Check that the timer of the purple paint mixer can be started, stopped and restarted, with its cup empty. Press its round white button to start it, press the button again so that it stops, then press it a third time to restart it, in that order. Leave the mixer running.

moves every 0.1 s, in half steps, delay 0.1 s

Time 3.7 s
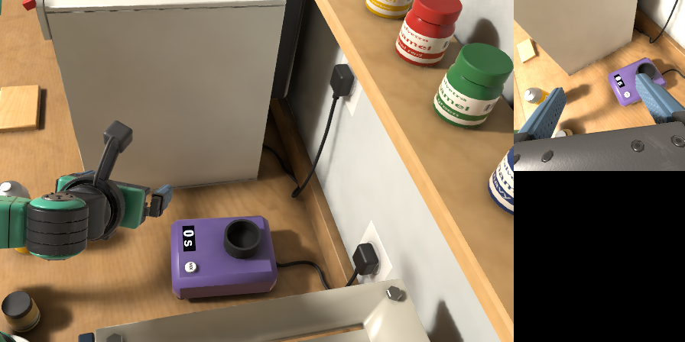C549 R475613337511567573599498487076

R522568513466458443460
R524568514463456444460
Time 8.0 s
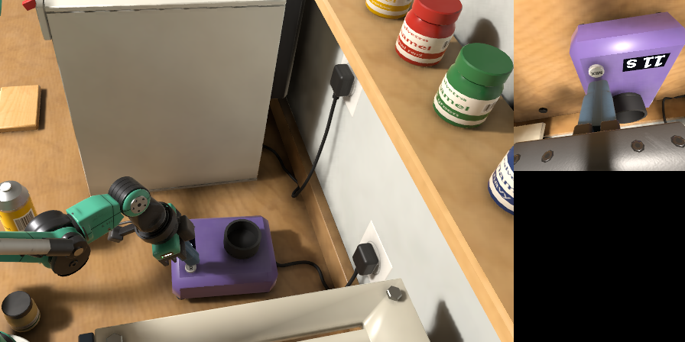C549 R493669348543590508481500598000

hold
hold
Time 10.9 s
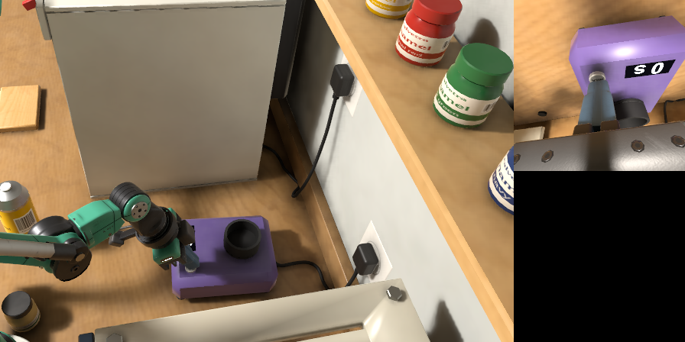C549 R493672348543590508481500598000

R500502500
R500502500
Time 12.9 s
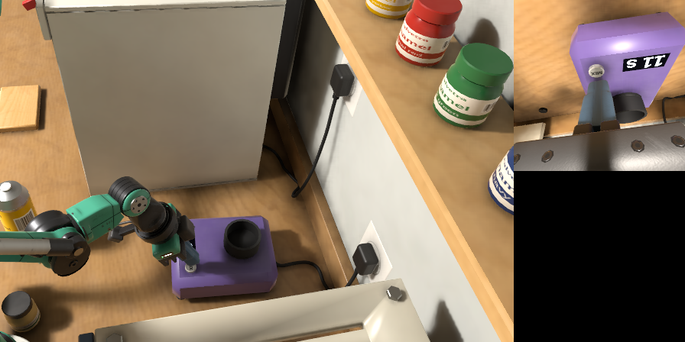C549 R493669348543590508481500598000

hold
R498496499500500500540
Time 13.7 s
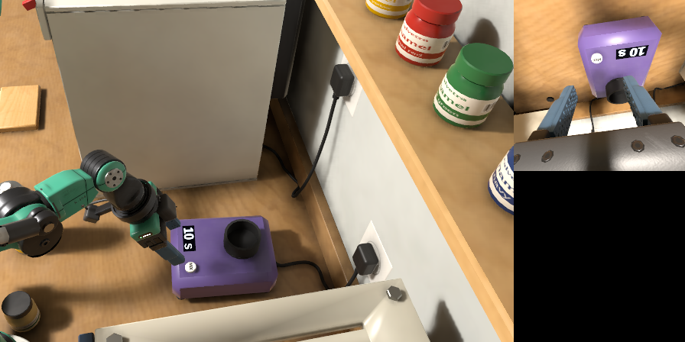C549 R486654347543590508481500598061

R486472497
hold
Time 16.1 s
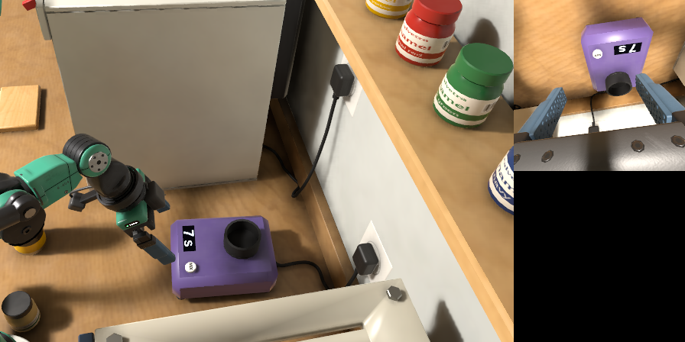C549 R483649346543590508481500598076

hold
hold
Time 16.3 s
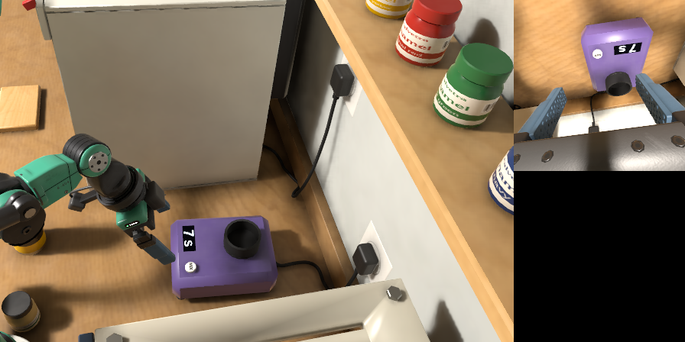C549 R483649346543590508481500598076

hold
hold
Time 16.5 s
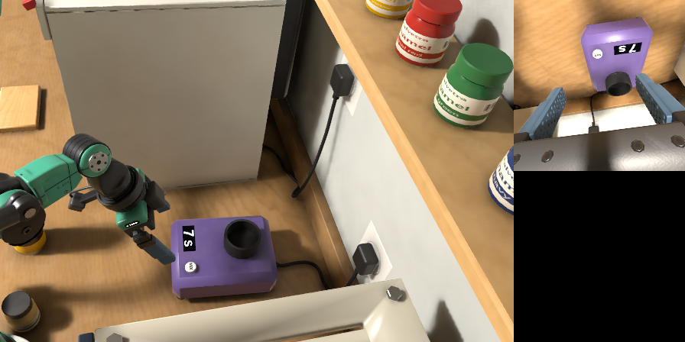C549 R483649346543590508481500598076

done
